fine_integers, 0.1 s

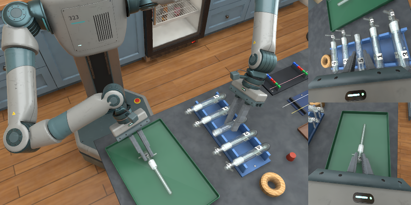R 612 50 28, 54 23 -81, 20 -97 -14, 17. L 624 384 59, 32 -42 -85, -95 -11 -30, 29. Camera 998 -59 904, -55 20 -81, 35 94 -1
61246,5037,2808,-28075,-2302,-8692,1658,62361,38379,5946,21198,-20414,8313,2908

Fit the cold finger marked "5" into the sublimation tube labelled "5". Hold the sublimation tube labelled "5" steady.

61427,5282,4792,-27830,-3627,-8807,0,62392,38401,5945,21189,-20411,8321,48
